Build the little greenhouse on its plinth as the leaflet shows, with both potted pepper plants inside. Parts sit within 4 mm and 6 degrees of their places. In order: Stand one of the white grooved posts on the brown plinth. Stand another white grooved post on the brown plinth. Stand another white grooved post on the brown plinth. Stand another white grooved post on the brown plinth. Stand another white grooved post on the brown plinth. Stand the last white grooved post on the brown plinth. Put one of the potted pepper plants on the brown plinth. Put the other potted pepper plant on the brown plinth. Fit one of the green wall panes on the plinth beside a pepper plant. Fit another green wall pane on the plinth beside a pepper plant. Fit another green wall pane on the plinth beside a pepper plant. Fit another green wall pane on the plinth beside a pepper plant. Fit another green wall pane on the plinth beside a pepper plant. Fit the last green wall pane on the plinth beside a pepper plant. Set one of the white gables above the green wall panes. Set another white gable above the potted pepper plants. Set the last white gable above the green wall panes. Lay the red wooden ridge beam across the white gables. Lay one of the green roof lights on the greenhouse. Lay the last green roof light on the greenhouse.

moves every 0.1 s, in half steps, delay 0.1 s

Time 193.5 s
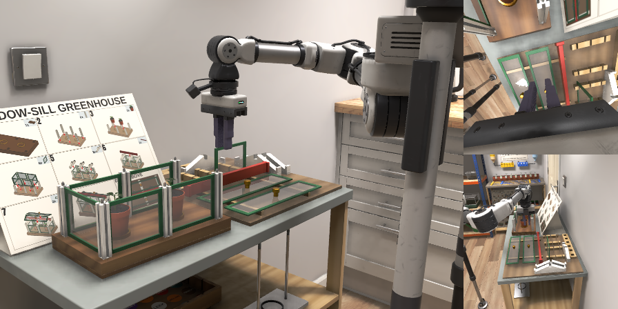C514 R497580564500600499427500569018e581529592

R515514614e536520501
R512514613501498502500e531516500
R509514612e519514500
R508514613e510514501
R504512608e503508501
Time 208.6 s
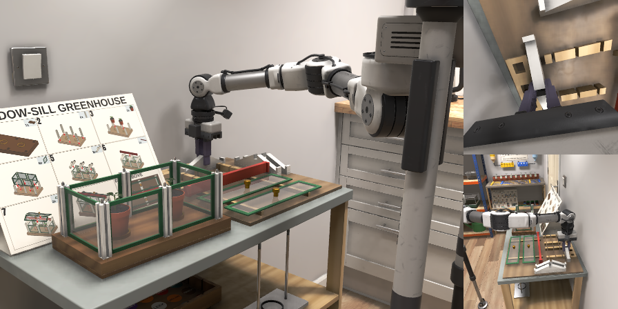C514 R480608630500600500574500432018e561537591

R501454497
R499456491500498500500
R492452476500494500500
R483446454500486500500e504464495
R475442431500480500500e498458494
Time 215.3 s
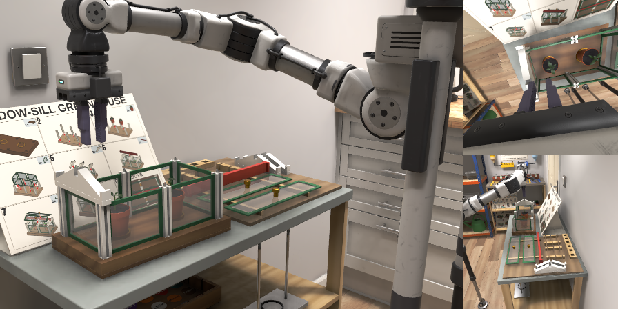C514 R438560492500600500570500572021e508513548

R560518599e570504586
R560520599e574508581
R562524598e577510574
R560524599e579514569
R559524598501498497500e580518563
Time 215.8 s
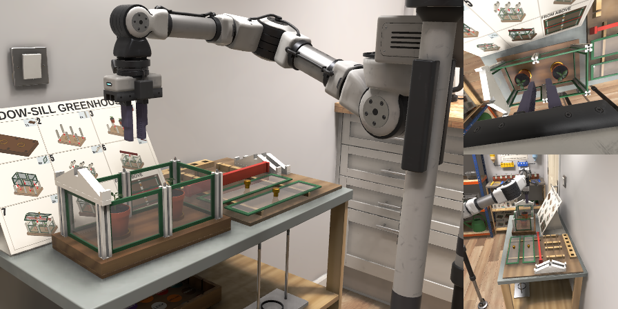C514 R455565519500600500570500572021e530515573

R560524599e583516557
R560526599e587516552
R560526599500500500500e588518546
R561526596e588524542
R561528596e589524536
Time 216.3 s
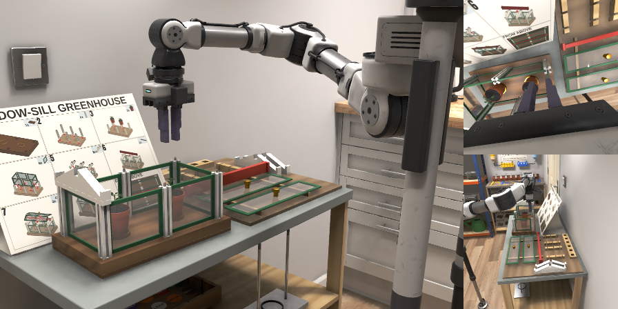C514 R468571541500600500569500572021e548519584

R559528598e586520528
R559528598e585518522
R559528598e583524519
R562528598502498499500e582524514
R562528598e577526510
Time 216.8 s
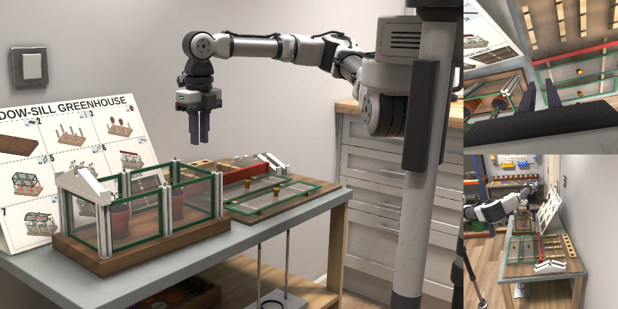C514 R483578566500600500569500573021e570525591

R561528596e574520505
R559528598500500500500e572520502
R559528598e566520499
R561528596e560524498
R561528596e556520495
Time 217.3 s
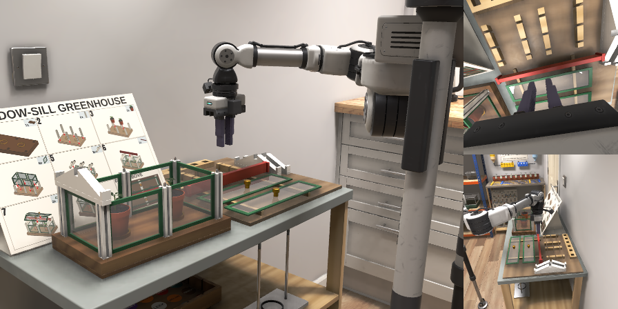C514 R498584590500600500568500573021e588530592

R561528596e551518494
R559528598e543518494
R561528596500498500500e535516495
R561528596
R561526596
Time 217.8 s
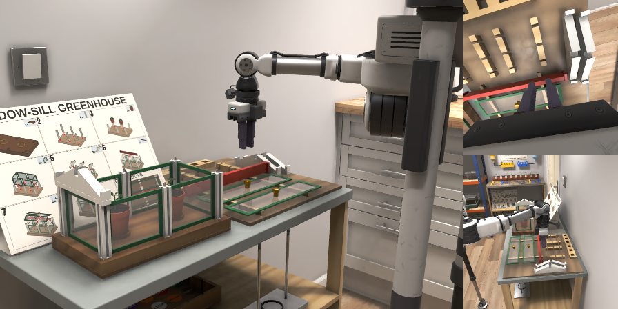C514 R513592614499600499568501574021e600535591

R558528591
R550522580e511510498
R538518561
R521508537
R509506518
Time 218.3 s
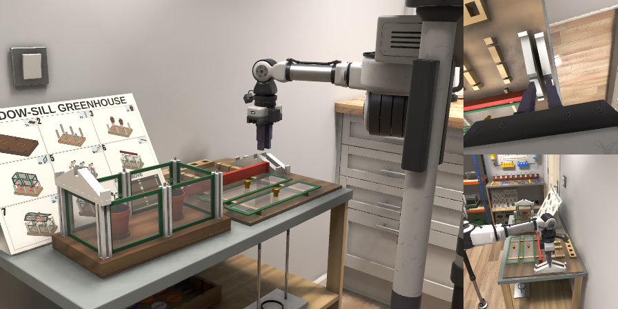C514 R526597635499600500567501574021e605539590

hold
hold
hold
hold
hold
R501508502
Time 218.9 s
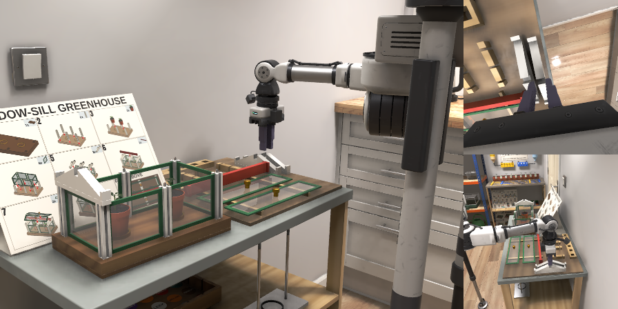C514 R527598637499600500567501574021e605540590

R501518502
R501526502501500497500
R500526500
R499526498
R499526498
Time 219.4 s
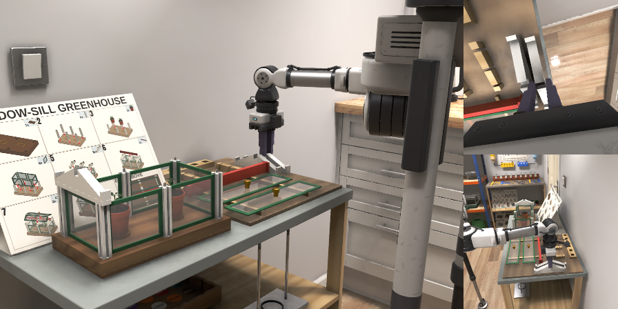C514 R528604638500600500567499574021e604543590

R500520500
R501512502
hold
R500502500
R499500498500500500479
hold
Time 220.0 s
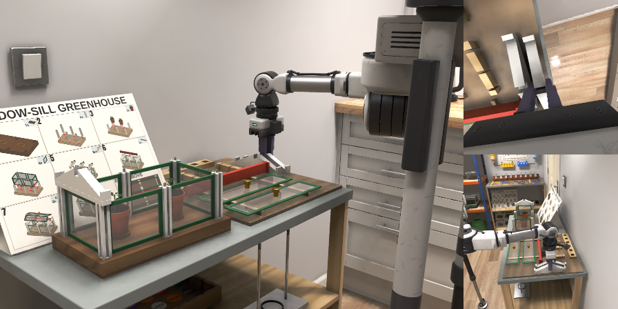C514 R528607638500600500567499574021e604545590

R500500500
hold
hold
hold
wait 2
R500482500
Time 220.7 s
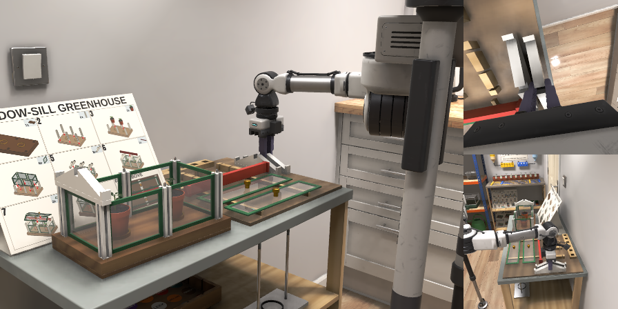C514 R528607638500600500567499574018e604545590

R499460498e503476498
R497434495e499460498
R491420486e502456496
R479414463e498456497
R467414440e495452496
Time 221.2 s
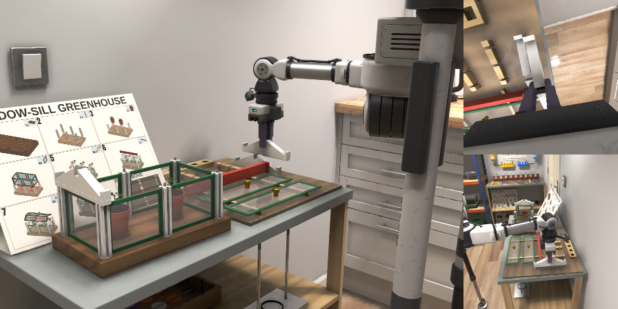C514 R526593636500600501567499574018e604539590

R456430419498500501500e495464496
R450440409e487466499
R445456402e481470500
R445464398e475476502
R444472396500502500500e469480503
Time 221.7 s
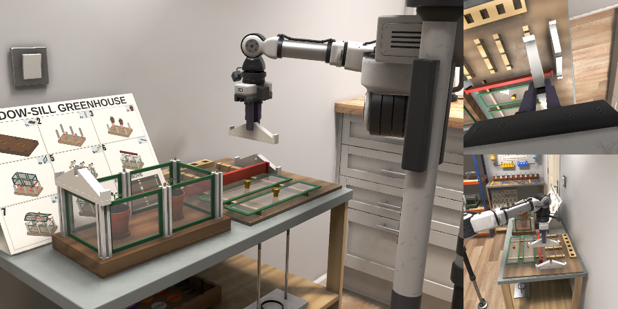C514 R514577612500600500568500574018e601528590

R441476395e464480504
R441480395e455480504
R441482395e446480504
R443486394e443482503
R443490394e436480500
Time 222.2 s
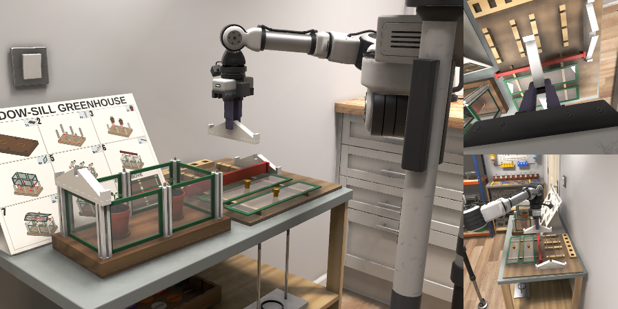C514 R501573588500600501568499573018e592523590

R443490394498502501500e431482499
R442492392e424484496
R442492392e419484492
R442492392e416482487
R443492394e413480482
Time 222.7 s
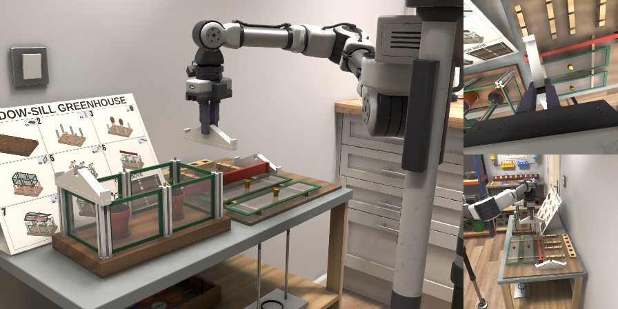C514 R485570559500600500569500572018e570518589

R443494394e411484478
R443494394e407486473
R442496392498502501500e406488467
R442496392e406486460
R443498394e406488453
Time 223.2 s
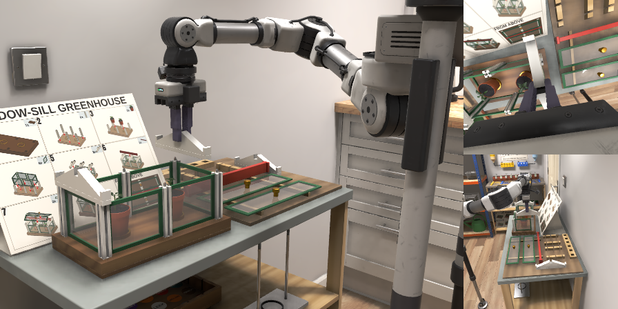C514 R471569532501600499570500572018e546514581

R443498394e404510452
R445502398e404528452
R452506412
R462508432
R477508460
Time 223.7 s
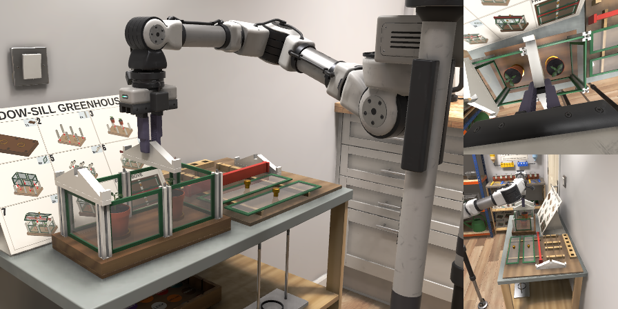C514 R458570509501600500570500572018e525517570

R490504480
R497502495
R499500498500502500500
hold
R502500499500500500500
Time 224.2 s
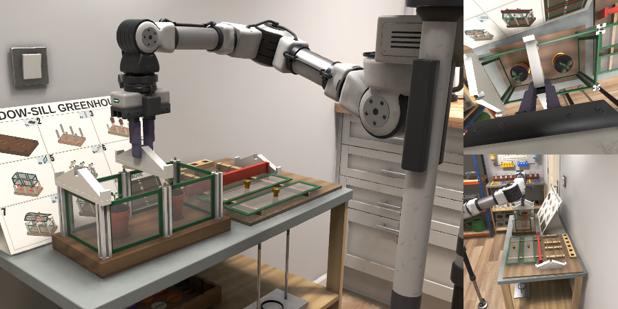C514 R457571507500600499570500571018e523518568

hold
hold
hold
R501506502
R501514502501500497500
R500520500
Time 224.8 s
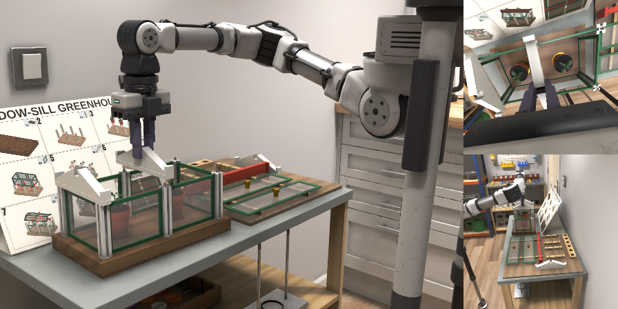C514 R457572507501600499570500571018e523518568

R499520498
R500516500
R501512502
hold
R500502500
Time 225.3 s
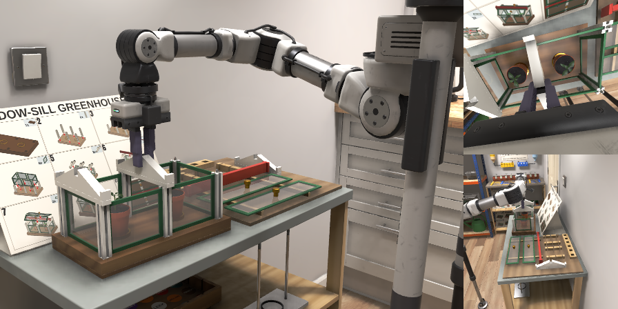C514 R457575507501600500570499572018e522520569

hold
hold
R500502500500500500512
hold
hold
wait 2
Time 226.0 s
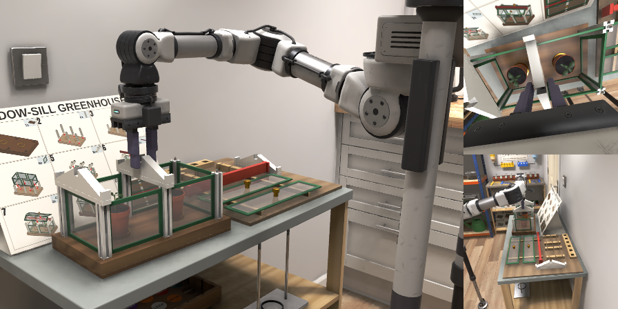C514 R457576507501600500570499572030e522520569

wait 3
R500480500
R501460502e507476496
R507436507e515464498
R520428516
R544436536
R567458557
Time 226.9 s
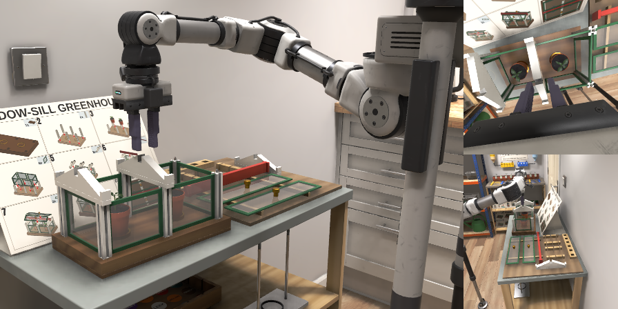C514 R459565508501600500570500572030e525515568

R580484575e592496560
R584502582e603506563
R582514585e606516559
R579520587e607524553
R575526590e607530546
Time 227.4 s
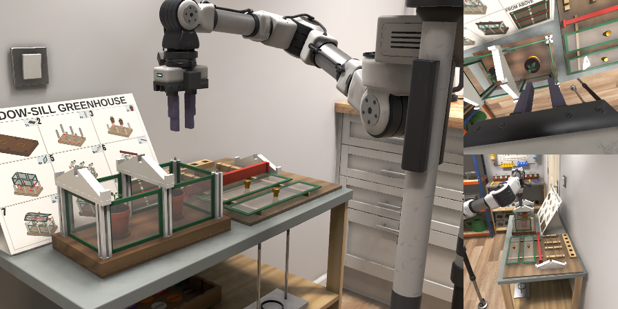C514 R477561526500600500570500571030e547514582

R575530592500498500500e606534537
R569532594e607538532
R565532596e604536522
R561536596e599538515
R559536598e595538509
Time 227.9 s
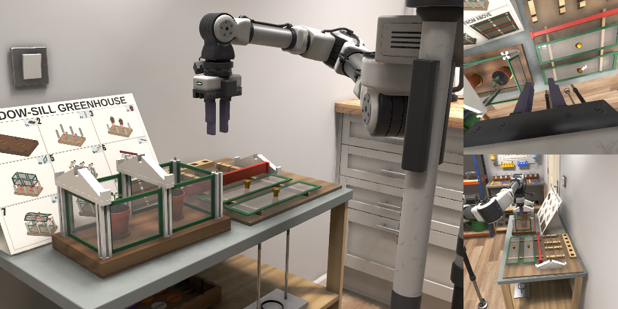C514 R495568549500600499569501572030e574523591

R554538601e589536503
R551538603
R544538604502498499500
R543538605
R538538606e552530493
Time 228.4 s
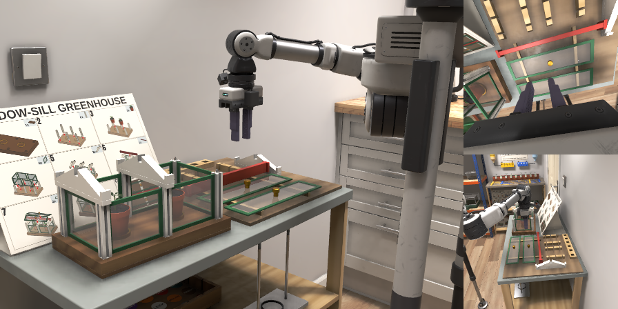C514 R509578576500600499569500573030e598535591

R535538608e542522492
R530538608e533520493
R527540611e521526496
R523538611e511520498
R520538610
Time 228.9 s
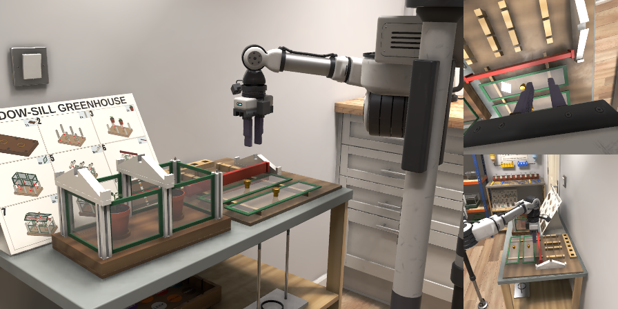C514 R517588603500600499568500573030e606541590

R515538611
R511536607501498502500
R506530593
R504524573e479506508
R502514544
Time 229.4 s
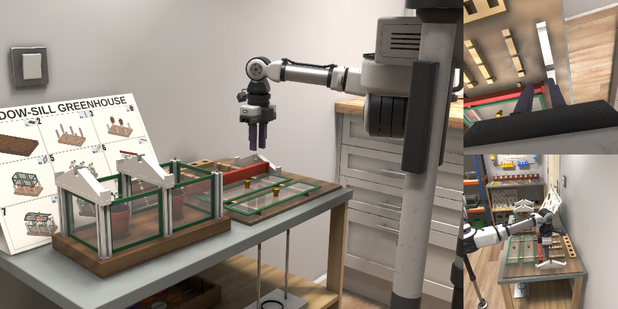C514 R520596627499600499568501573030e603545591

R499506522
hold
hold
hold
hold
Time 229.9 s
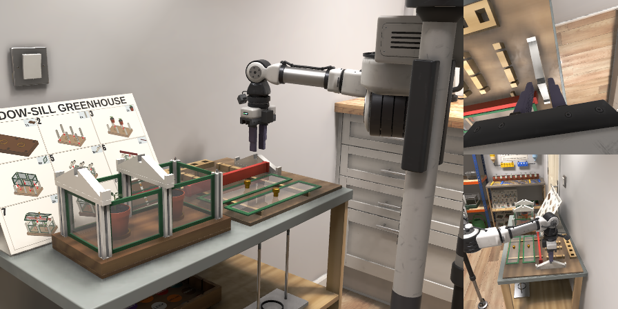C514 R521598633499600500568501573030e601545591

hold
R500516500
R498534501501500497500
R500550500
R499548498
R502536499
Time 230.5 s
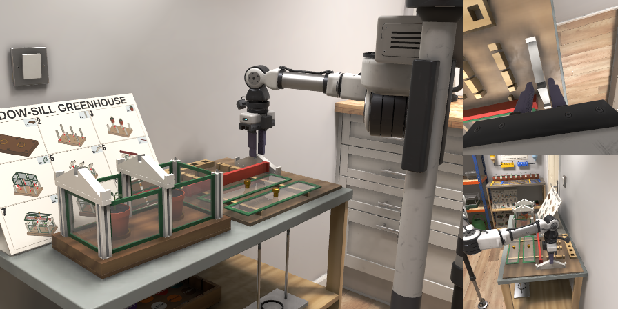C514 R520603633500600500568500574030e600548591

R500518500
hold
hold
R500500500500500500470
hold
hold
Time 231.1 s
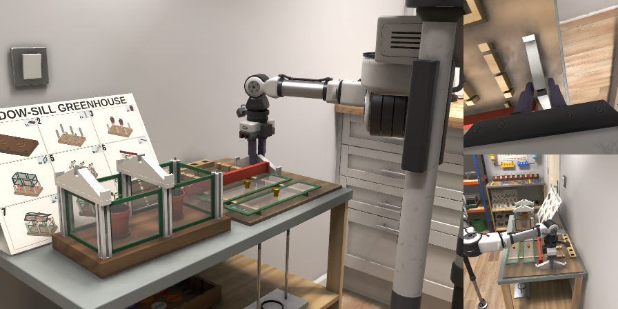C514 R520608633500600500568500573030e600551591

hold
hold
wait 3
R500482500e498484501
R500462500e501474502
R499442498e502464503
